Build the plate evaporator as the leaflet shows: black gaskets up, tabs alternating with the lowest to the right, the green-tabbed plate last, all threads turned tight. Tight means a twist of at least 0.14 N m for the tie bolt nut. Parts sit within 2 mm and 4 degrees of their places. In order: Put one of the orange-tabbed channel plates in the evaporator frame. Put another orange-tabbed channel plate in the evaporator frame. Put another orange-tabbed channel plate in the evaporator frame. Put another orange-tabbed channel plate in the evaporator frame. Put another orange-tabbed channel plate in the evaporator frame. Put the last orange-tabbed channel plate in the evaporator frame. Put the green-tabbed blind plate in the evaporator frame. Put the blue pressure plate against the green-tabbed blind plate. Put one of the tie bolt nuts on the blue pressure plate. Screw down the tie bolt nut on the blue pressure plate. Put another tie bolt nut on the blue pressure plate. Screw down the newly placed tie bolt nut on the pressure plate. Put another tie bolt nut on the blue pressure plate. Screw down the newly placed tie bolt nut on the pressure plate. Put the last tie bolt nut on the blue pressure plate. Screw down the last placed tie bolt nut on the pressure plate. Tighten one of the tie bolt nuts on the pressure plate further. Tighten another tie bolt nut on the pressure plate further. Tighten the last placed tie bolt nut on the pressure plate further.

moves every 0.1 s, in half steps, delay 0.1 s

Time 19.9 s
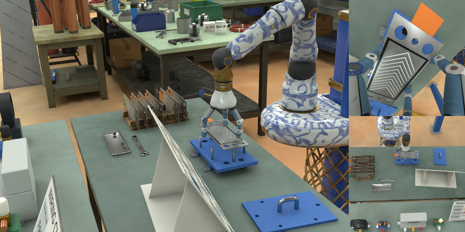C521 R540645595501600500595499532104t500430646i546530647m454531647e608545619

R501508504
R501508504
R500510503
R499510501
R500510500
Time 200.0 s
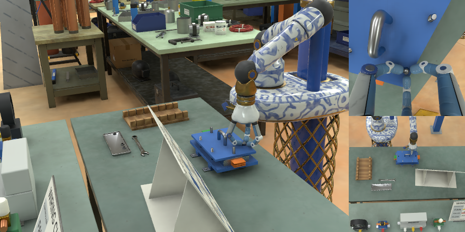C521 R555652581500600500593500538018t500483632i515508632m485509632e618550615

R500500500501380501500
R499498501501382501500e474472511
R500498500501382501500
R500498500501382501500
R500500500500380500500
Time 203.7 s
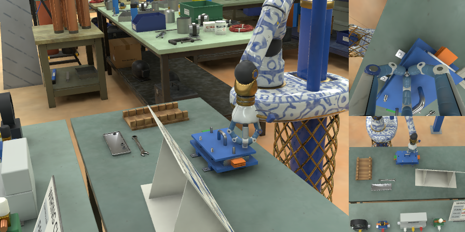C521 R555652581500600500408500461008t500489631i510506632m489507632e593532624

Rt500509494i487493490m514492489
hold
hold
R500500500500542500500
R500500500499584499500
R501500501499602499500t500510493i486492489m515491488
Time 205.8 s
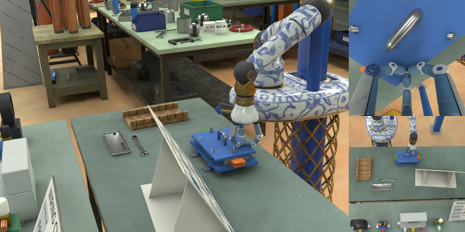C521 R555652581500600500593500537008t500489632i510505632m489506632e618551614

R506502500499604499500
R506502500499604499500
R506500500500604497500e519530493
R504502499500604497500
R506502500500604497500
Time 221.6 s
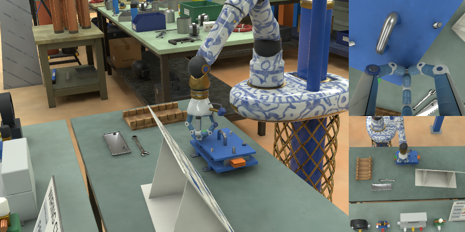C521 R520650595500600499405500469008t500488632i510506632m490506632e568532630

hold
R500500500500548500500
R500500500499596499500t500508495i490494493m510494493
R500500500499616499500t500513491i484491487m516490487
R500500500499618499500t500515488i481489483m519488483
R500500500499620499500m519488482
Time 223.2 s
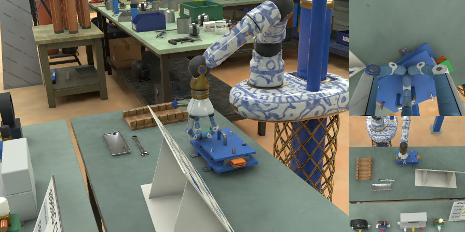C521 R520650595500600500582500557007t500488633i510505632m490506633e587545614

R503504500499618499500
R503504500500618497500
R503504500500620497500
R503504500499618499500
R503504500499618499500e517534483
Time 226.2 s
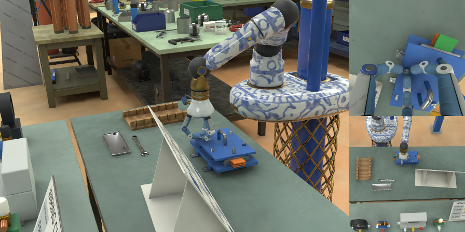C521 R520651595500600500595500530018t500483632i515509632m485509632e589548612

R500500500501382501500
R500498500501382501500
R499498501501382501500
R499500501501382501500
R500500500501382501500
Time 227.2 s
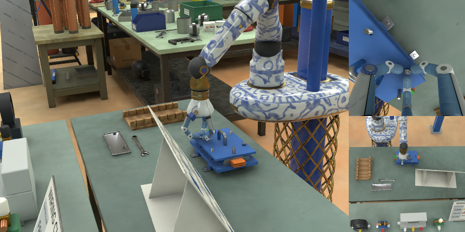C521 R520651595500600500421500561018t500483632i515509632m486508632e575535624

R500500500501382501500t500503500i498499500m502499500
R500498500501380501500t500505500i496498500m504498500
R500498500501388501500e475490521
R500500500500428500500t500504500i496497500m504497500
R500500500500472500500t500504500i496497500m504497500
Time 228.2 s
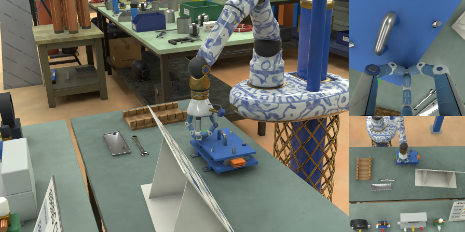C521 R520651595500600500403500474008t500488632i510506632m490506632e569532629

R500502500499614499500t500504498i494497496m506496496
R500502500499618499500t500504498i493496496m507495496
R500502500499620499500t500505497i493496495m507495495
R500502500499622499500i492495495m508495495e537520470
R501502501499622499500t500506496i491495494m509494494
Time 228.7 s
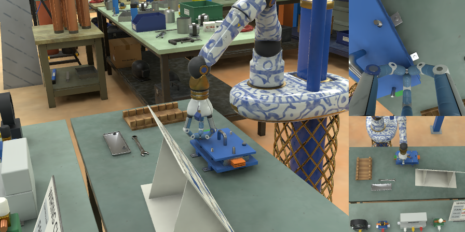C521 R520651595501600500437501577008t500488632i510506632m490506632e577536622

R503502500500620500500t500507495m510494493
R501502499500618500500i490495493
R501502499499622499500t500508495i489494492m511493492
R501504499499620499500
R503504500499620499500t500509494i488493491m512492490
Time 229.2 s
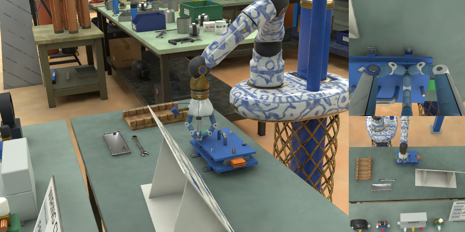C521 R520651595500600500530500596008t500488632i510506632m490506632e583541617

R503504500500620500500
R501504499500620500500t500510493i487493490m514492489e529536475
R501504499499620499500
R503504500499620499500t500511492i486492489m515491488
R503504500499620499500t500512492i485492488m515491487
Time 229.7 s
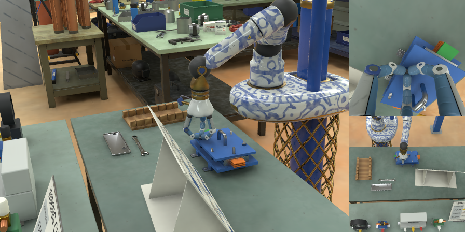C521 R520651595500600500598500518007t500488632i510506632m490506633e590549612

R503504500499620499500t500512491i484492487m516490486e520536481
R503504500499618499500
R503504500499620499500t500513490i483491486m517490484
R503504500499622499500
R503504500497622497500t500514489i482490485m519489483e512534486
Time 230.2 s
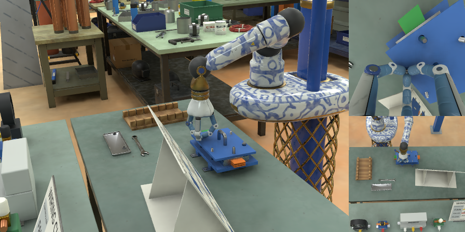C521 R520651595500600500561501421007t500488632i510506632m490506633e594556607

R503504500497618497500
R503504500499612499500t500511492i485492489m515491487
R503504500499572499500t500504497i495497496m506497496
R503504500499530499500t500499500i501500500m499500500
Rt500498500i501501500m499501500
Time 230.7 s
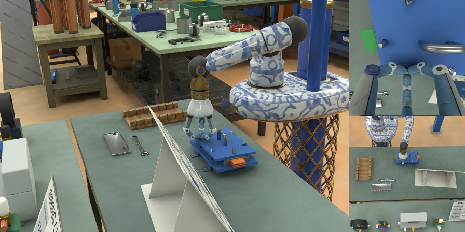C521 R520651595500600500480500402008t500488632i510506632m490506633e596563605

Rt500497500i502501500m498501500
Rt500497500i503502500m498502500
Rt500497500i504502500m496502501
Rm496502501
Rt500498500
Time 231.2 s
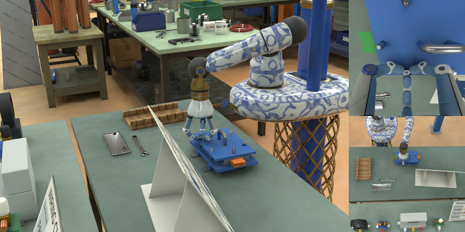C521 R520651595500600500479500402016t500484632i514508632m486508633e597563605

Rm499501500
R500500500501492501500
R500500500501452501500
R500500500501408501500e494484506
R500498500500384500500m500499500
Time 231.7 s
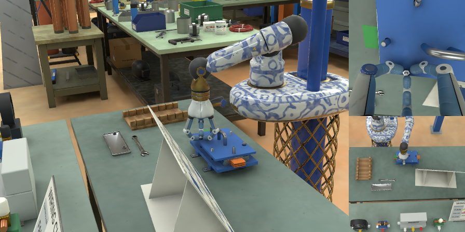C521 R520651595500600500502500400018t500483632i514508632m485509633e597562605

R500498500501380501500
R501500501501382501500
R501500501501382501500e491478511
R500498500501382501500
R499498499503382503500
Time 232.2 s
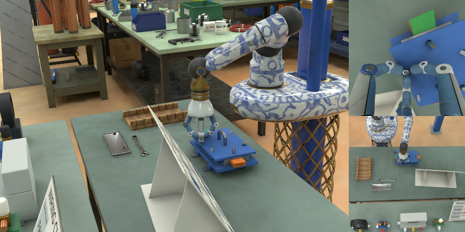C521 R520651595500600500594500466018t500483632i514508632m485508633e593554609

R500498500501382501500
R499500501501380501500
R499500501501382501500
R500498500501380501500e483472517
R500498500501382501500
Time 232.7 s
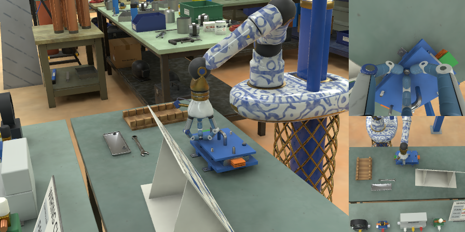C521 R520651595500600500574500567018t500483632i514508632m485508633e587546613

R501500501501382501500
R501500501501382501500m500501500
R500498500500382503500
R497498500501382501500
R499500501501380501500e473480523
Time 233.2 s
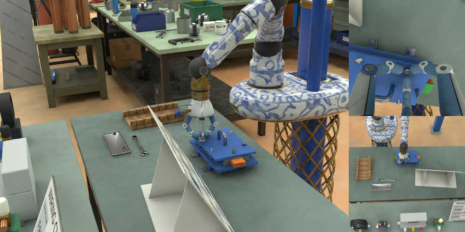C521 R520651595500600500475500597018t500483632i514508632m485508633e580539619

R499500501501382501500
R500498500500380500500
R500498500501380501500
R500498500501382501500t500502500i498499500m503499500
R500500500501380501500t500505500i496498500m504498500
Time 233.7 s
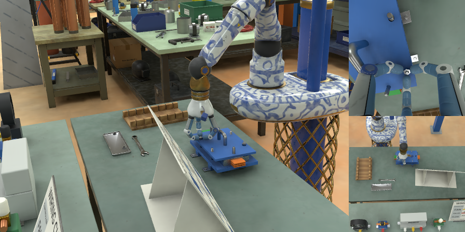C521 R520651595500600500402500522017t500483632i514508632m485508633e573534626

R499500501503388500500m504498500
R499498501500430500500t500504501i496498500m504497500
R500498500500472500500t500504500i496498500m504497500
Rt500499500i496498500m505497500
Rt500503498i496497497m505497497
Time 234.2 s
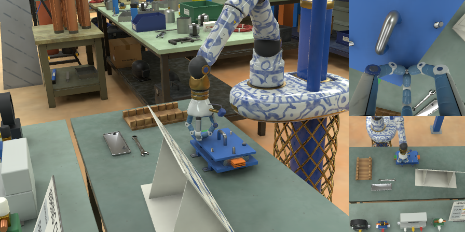C521 R520651595500600500405500468008t500488633i510506633m490506634e568532630

R500502500500510500500t500503497i496497496m505497495
R501504501499550499500m505498495
R503504500499594499500e527514474
R500502500499616499500i495497496
R501502499499620499500t500504498i494496496m506497496
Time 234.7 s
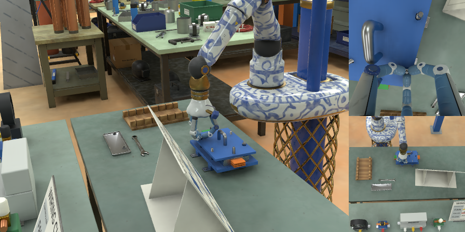C521 R520651595500600500401500512008t500488632i510506632m490506632e571533627

R501502499499622499500i493496495m507496495
R501502499499622499500
R501502499499620499500t500505497i492495494m508495494
R500502500499622499500
R501502499499622499500t500506496i491494493m510494493e533530471
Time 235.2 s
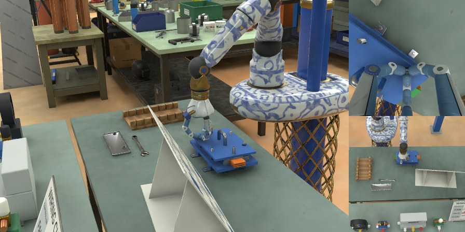C521 R520651595500600500465500594008t500488632i510506632m490506632e579538621

R501502499499620499500t500507495i490494492m510494492
R501502499499622499500
R501502499499622499500t500508495i489493491m511493491
R501502499500622500500i488492490m512493490
R501502499499622499500t500509494i487492490m513493490
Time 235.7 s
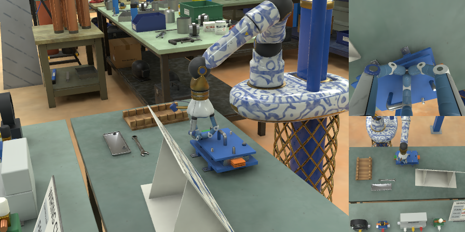C521 R520651595500600500574500567008t500488632i510506632m490506632e587546613

R501504499499622499500e525536477
R503504500499622499500t500510493i486491488m514492488
R503504500499620499500
R503504500499620499500t500511492i485491487m515491487
R503504500499620499500e517534483
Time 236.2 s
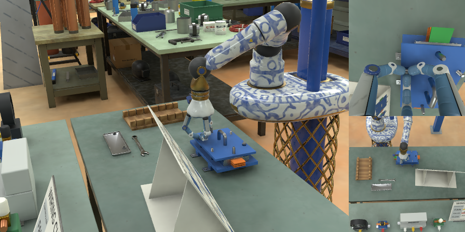C521 R520651595500600500594500465008t500488632i510506632m490505632e593554609

R503504500500622497500t500512492i484490486m517491486
R503504500500622497500
R503504500499620499500t500513491i483489485m518490485e513532488
R504504502497620500500t500514490i482489484m518490484
R504504502499612499500t500511493i486491488m515492488
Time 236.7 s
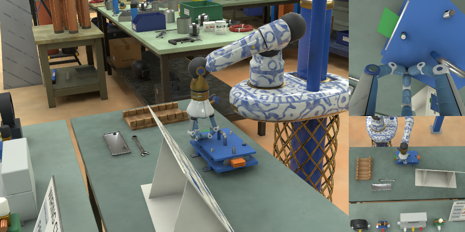C521 R520651595500600501523501403008t500488632i510506632m490506632e595560606

R504504502499574499500t500504498i495497497m505497497
R504504502499528499500t500499500i501500500m500499500
Rt500498500m499500500
R503504500t500497500i503501500m498501500
Rt500496500m498501500
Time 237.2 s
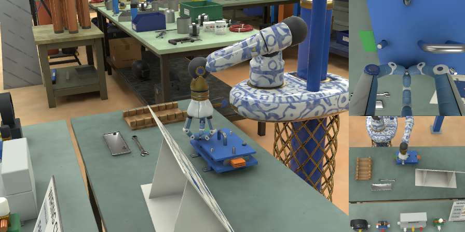C521 R520651595500600500480500402010t500487632i511506632m489506632e597563605

Ri503502500m497502501
Rm497502501
R500500500500492500500
R500500500500452500500e500498500
R500500500501410501500
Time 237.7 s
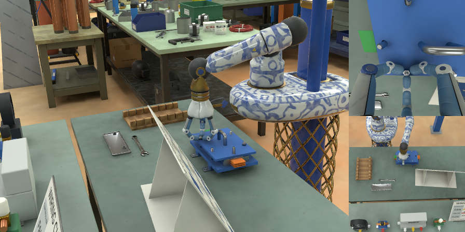C521 R520651595500600500486500401017t500484632i514508632m486508633e597563605

R500500500501386501500t500499501i501500501
R500498500501382501500
R503500503501380501500i503499501
R501498501501380501500e491474511
R499498499501380501500
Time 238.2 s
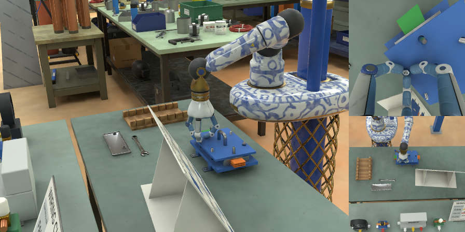C521 R520651595500600500584500446018t500483633i515508633m485508633e593556608

R499500499501380501500
R500498500501380501500
R499498501501382501500
R499498501500382503500e485472517
R499498501500380503500
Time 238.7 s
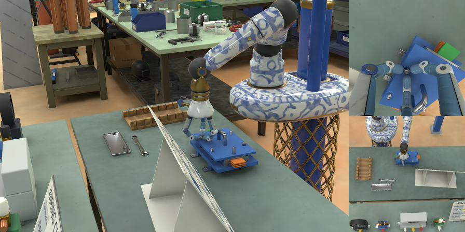C521 R520651595500600500587500550018t500483633i515508633m485508633e589548612

R501498501501382501500
R500498500501380501500
R500500500501380501500
R500500500501380501500
R499500501501382501500
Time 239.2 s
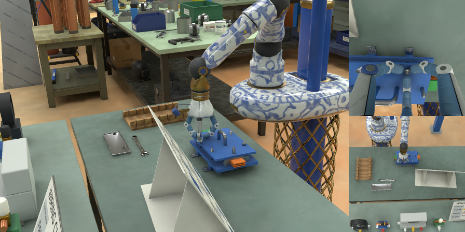C521 R520651595500600500495500600018t500483633i515508633m485508633e582541618

R499498501501384501500e477480522
R500498500501382501500
R500500500501380501500
R499500501501380501500
R499498501501380501500t500503500i497499500m503499500
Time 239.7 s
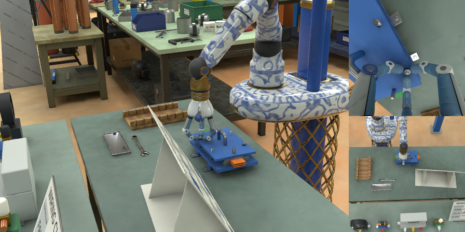C521 R520652595500600500415500552018t500483633i515508633m485508633e576536623

R500498500501382501500t500505500i495497500m505497500
R500500500500388500500t500505500
R500500500500428500500t500505500i495497500m505497500
R500498500500472500500t500500499i499499499m501499499
R500500500t500503497i495497496m505498496
